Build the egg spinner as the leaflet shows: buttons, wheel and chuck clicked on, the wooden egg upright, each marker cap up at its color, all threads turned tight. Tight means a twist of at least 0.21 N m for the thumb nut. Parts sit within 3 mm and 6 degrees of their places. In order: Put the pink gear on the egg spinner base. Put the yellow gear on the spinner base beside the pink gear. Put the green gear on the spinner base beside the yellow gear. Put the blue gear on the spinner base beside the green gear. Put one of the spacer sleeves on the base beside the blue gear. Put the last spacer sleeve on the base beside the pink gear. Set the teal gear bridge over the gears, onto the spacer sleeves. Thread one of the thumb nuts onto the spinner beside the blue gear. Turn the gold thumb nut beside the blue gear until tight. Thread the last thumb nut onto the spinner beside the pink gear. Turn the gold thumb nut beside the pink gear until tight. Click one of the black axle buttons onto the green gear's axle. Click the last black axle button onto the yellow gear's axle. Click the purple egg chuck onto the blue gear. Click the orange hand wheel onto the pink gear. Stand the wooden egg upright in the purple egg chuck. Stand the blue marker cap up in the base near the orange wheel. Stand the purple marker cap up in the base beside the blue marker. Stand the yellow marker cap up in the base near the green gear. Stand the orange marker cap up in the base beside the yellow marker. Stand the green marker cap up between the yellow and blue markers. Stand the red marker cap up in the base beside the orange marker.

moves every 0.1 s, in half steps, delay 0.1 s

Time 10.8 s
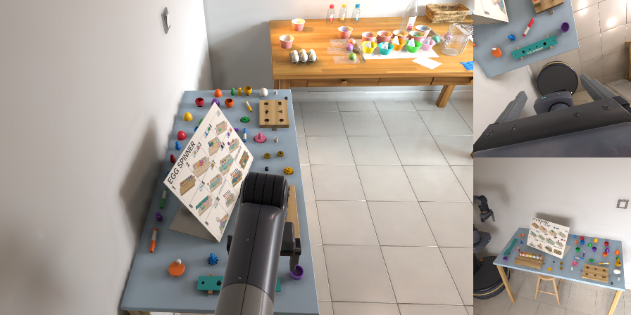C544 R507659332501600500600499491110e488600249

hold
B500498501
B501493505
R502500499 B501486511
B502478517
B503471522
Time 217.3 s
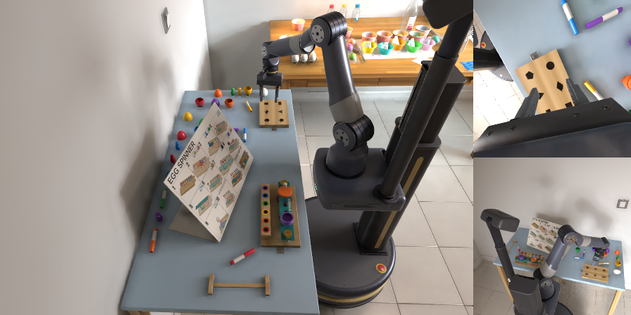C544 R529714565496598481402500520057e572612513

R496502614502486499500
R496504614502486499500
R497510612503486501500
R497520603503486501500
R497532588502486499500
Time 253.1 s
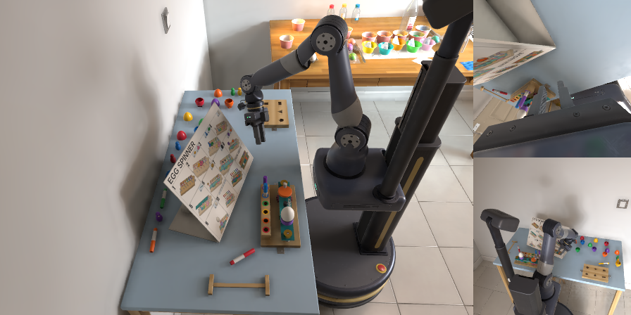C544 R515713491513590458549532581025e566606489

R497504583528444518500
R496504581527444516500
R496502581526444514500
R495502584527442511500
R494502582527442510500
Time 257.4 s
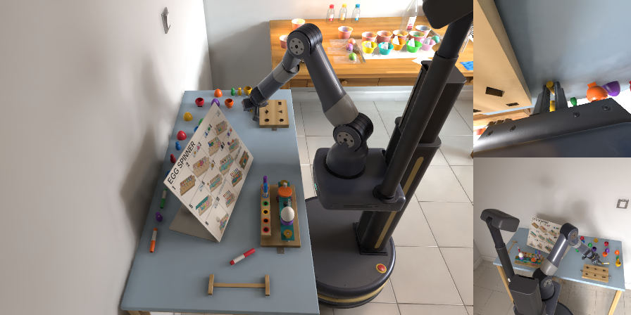C544 R507737580482577562404500473012e553621513

R501476497498500501500
R499452494495502503500
R500432491489506505500
R502414486486508507500
R502404481482508509500
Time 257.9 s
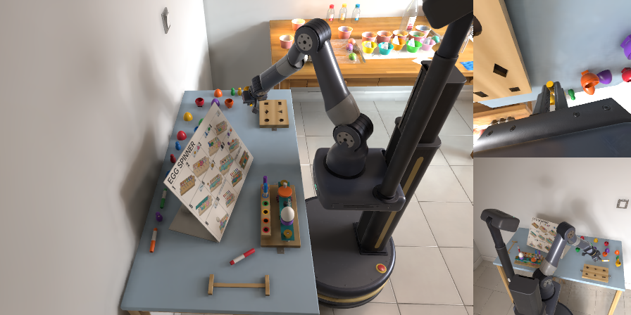C544 R508725579482579558403496476012e558616509

R501394478478510510500
R500390476476510511500
R500400467476510509500
R501412455476510509500
R502434435476508509500
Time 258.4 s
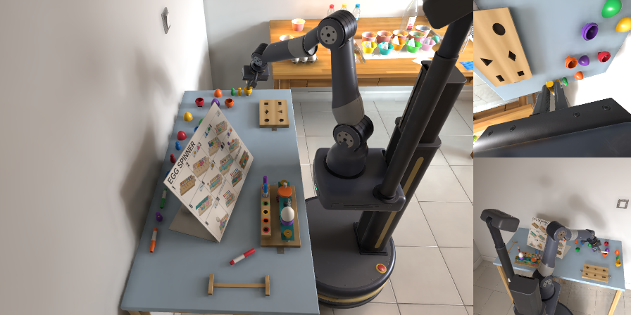C544 R508697571479588543402483487012e574606497

R504458414473508508500
R505480398472510506500
R506494385472510506500
R507500378472508506500
R508502377472508506500
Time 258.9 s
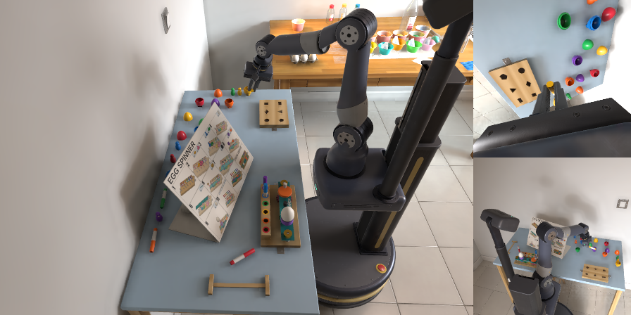C544 R509689545474594523404473501012e584601485

R508504375471510505500
R507504378471508505500
R507502378471508505500
R508500375469508504500
R507500378470508503500
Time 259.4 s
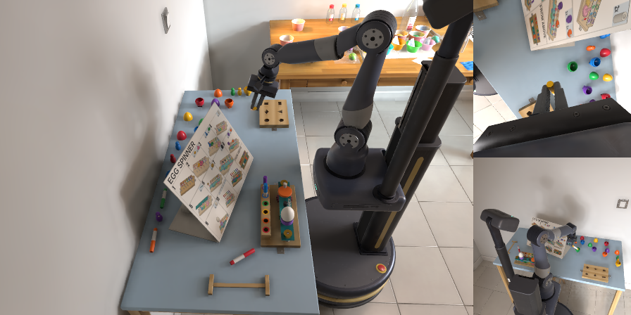C544 R510689511470595500406470516012e596600476

R506502376470508503500
R508502375470508503500
R508500377470508503500
R508500377468508502500
R507500378470508501500
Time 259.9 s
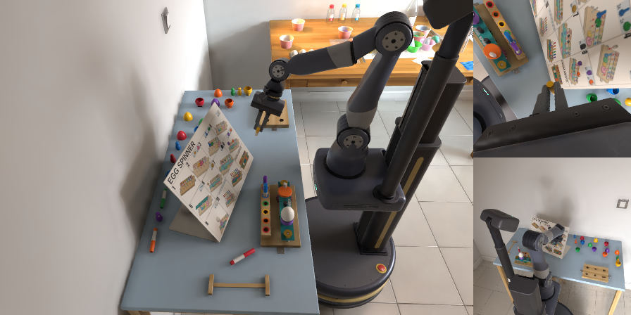C544 R512688477465591477409473530012e606600473

R505500378470508501500
R507498378470508501500
R507498379469508499500
R507500379471508498500
R506512387471508498500
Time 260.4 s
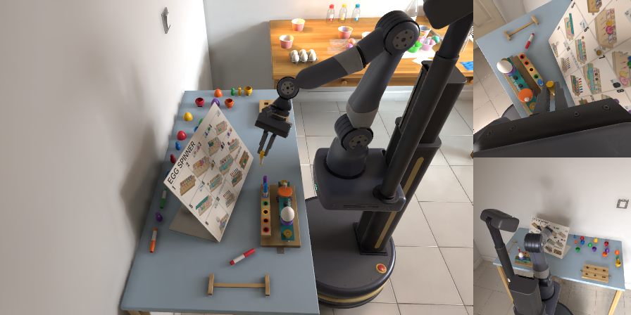C544 R513688443462581456412482543012e610600475

R506524395471510498500
R505542416472510498500
R504558434475508498500
R502568453478506499500
R502570471483506497500
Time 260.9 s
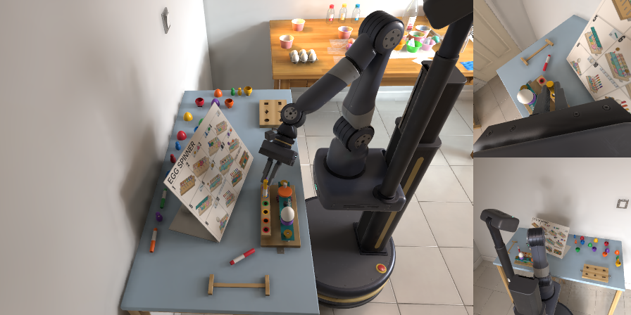C544 R514698419459568440415495553012e598600475

R502558486490504498500
R502538495496502500500
R502518499
hold
hold
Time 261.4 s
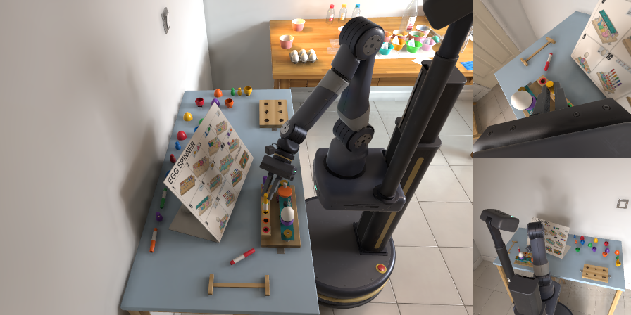C544 R514709416458564436416499555012e583601469

hold
R501500502
R501502502497500499500
R501506502
R501510502498500501500
R501510502
R500510500
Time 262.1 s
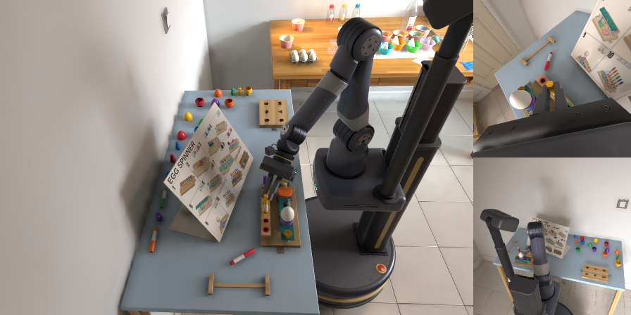C544 R514710416458563435416500555012e581601469

R500508500
R501510502
R501510502
R501510502
R501508502
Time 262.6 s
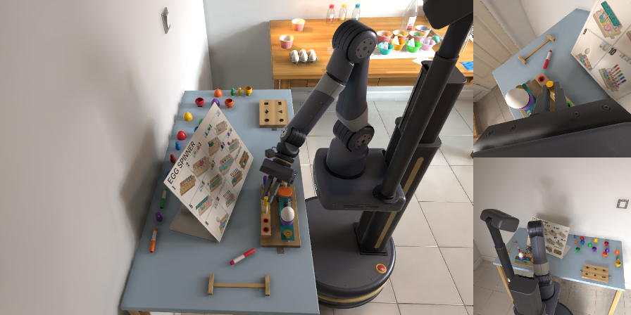C544 R514713416458563435416500555012e578602468

R501510502
R500510500
R500510500
R501508502
R501506502500500500510
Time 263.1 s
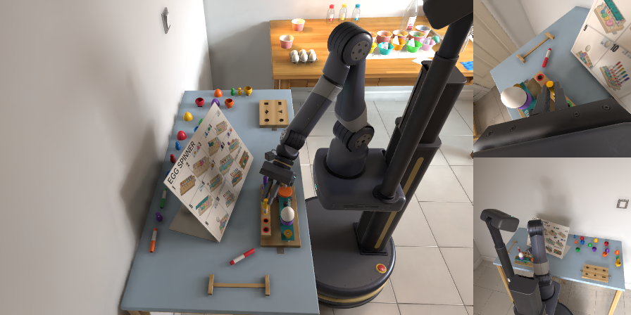C544 R514716416458563435416500555012e575603466

R501504502
hold
hold
hold
hold
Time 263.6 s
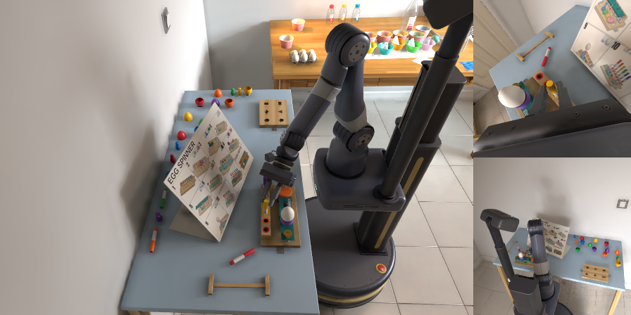C544 R514717416458563435416500555022e573603466

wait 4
R501490502
R500478500501500502500
R496462495508496507500
R490452487515490513500
R482450475524482522500
R473458466531476528500
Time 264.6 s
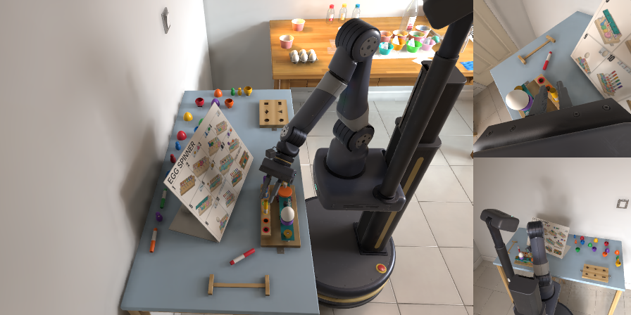C544 R513709414457565438415492552022e582601468

R462470456537472531500
R453484451539470532503
R450492455537472531500
R450496464534474526500
R452500467533476524500
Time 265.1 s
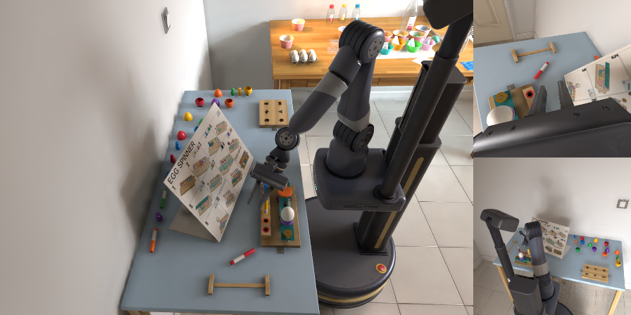C544 R502703403451571449413455520025e582602465

R448504469535474523500
R445508468535472523500
R445512473534472521500
R451514476534474520500
R466512483525482515500
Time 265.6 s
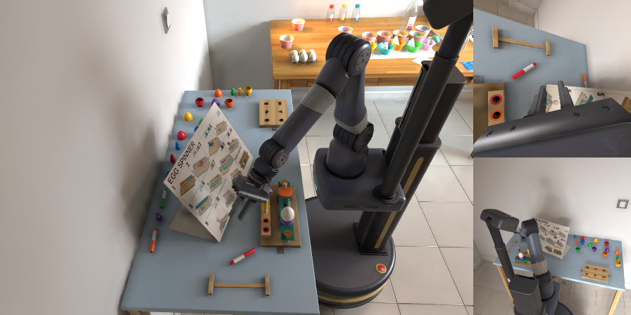C544 R487704393447575460424437481025e571606455

R477508489516488510500
hold
R498500501503498501500
hold
hold
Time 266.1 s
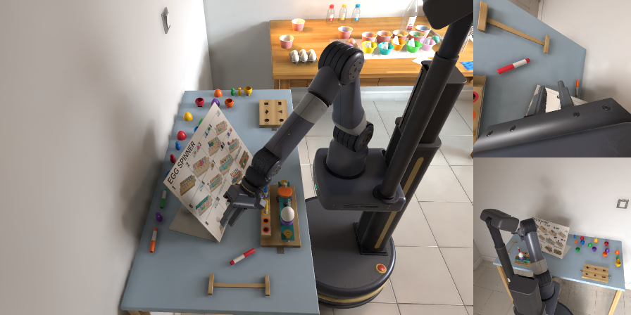C544 R482707390445576465432436465025e566609451

hold
B499503500
B497510500
B496517500
R502500499 B494524500
B492531500
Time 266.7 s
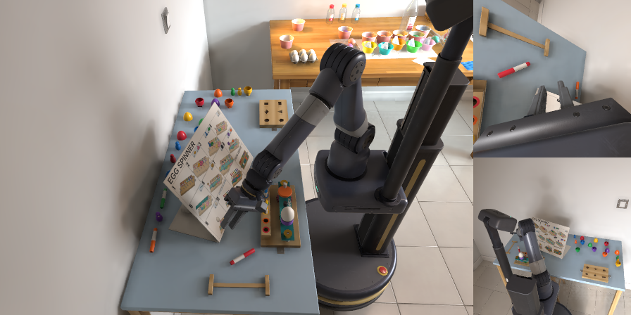C544 R482706386445576465432436465025e567609446

B490538500
B488544500
B487549500
B485554500
B484558499
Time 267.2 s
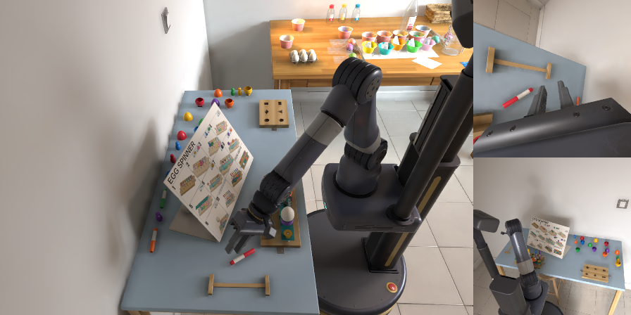C544 R487707365445576465432436465025e571609424

B484562499
B483564500
B482566500
B482569500
B482569500
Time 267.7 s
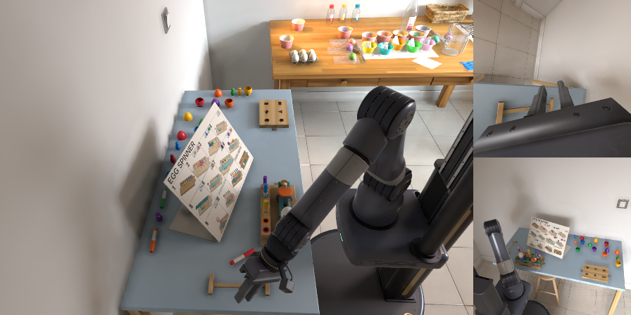C544 R493707330445576466432436465025e578609390

B482568500
B482567500
B483565500
B483562499
B484558499
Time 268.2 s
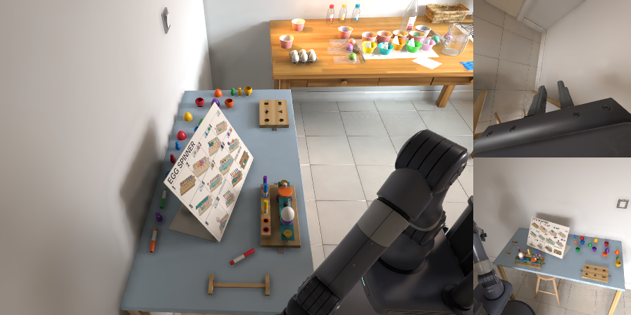C544 R501707292445576466432436465025e585609352

B485554500
B487550500
B489544500
B490538500
B491532500
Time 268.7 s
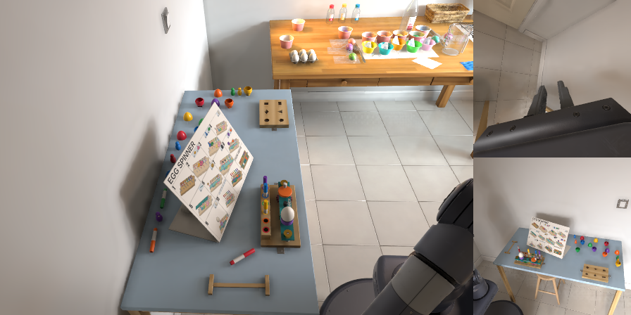C544 R506707263445576466432436465025e591609323

B493525500
B495517500
B497510500
B499505499
B501504496
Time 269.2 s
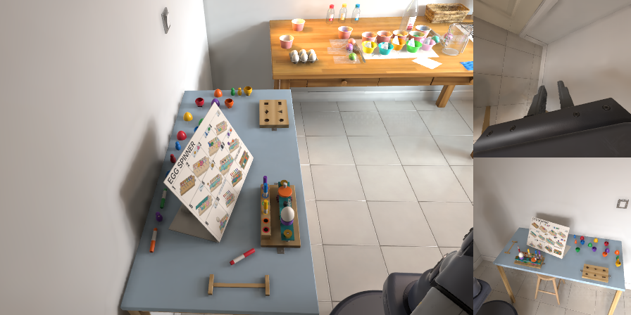C544 R509707250445576466432436465025e594609310

B502508490
B502513482
B503518475
B504524469
B504529463
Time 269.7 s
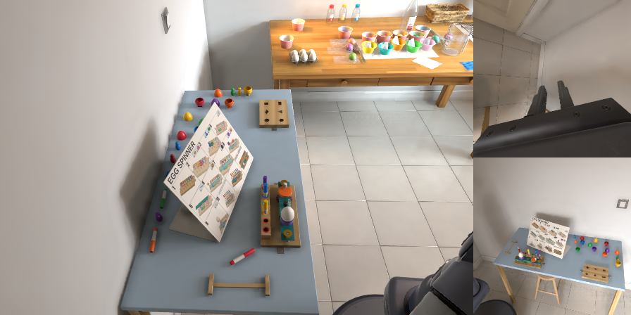C544 R504707252444576468430436469025e591609307

B505533456
B507537451
B508542445
B508546440
B509549436
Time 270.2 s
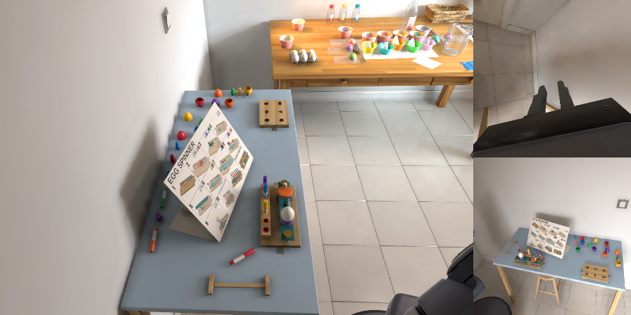C544 R486707258439576479426436481025e582609297

B510552431
B511554428
B511557425
B512560422
B512561419
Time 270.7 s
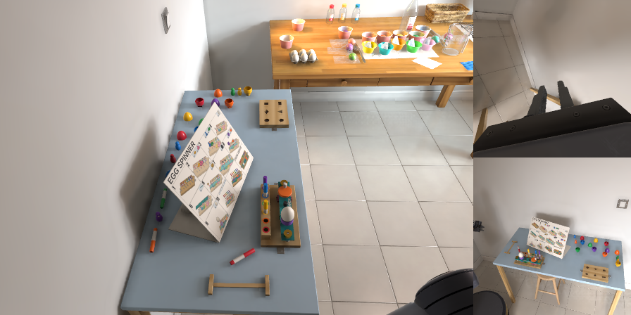C544 R462707273436576495424436501025e565609286

B513562418
B513563416
B513564416
B513563417
B513563416
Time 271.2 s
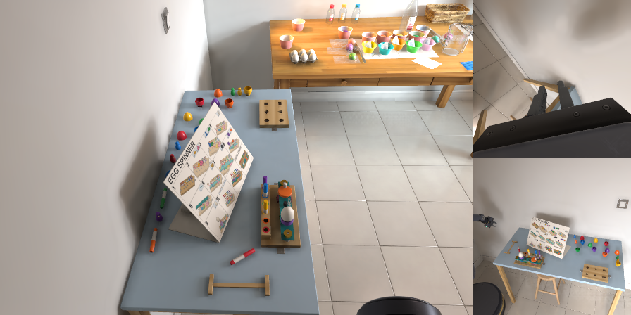C544 R440707299437576516428436525025e542609279

B513561418
B512561420
B512560422
B511557424
B511554428
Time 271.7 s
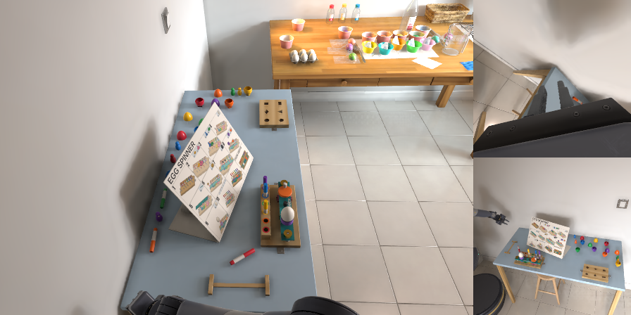C544 R427707330445576534439436546025e518609280

B510552431
B509548437
B508545441
B507541447
B506537451
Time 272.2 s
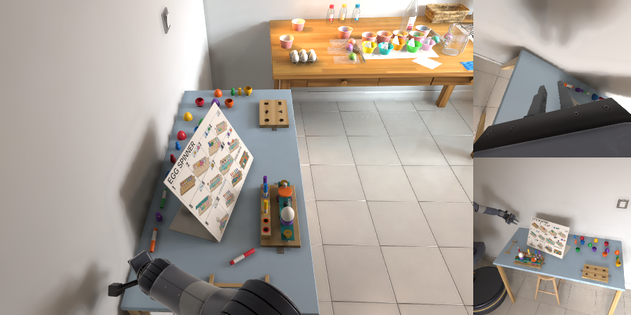C544 R425707357456576547452436560025e500609285

B506533457
B505528464
B504523469
B502518476
B501513483
